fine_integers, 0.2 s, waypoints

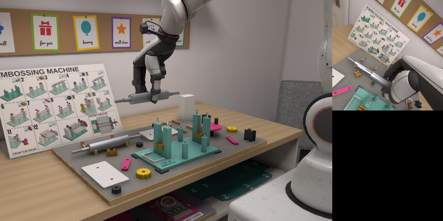R 605 81 199, -10 1 -100, 100 0 -10, 23, tips 21 45 176, 34 89 178, 10 90 178, -14 60 80, -31 59 72. Base. Camera -160 634 415, 75 -61 -27, -63 -78 2
60477,8065,19894,-21740,-21648,976,2323,2118,4482,17633,3395,8887,17783,954,8982,17770,-1393,6030,7986,-3090,5929,7205,0,0,0

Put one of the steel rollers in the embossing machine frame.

56496,4801,19814,-21618,-21520,1303,847,2421,7498,16537,3085,7353,17286,859,7613,17215,-1412,6060,7968,-3036,5927,7189,-6,0,8
